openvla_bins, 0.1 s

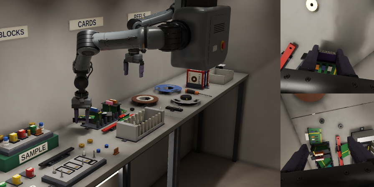R -39 -116 2301, -1 96 28, 86 15 -49, 94. L -300 140 1987, -3 96 29, -100 -4 3, 43. Base. Camera 1626, 1 -96 -28

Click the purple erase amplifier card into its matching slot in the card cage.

128 128 128 128 128 128 255 135 121 130 133 150 139 90 128 128 128
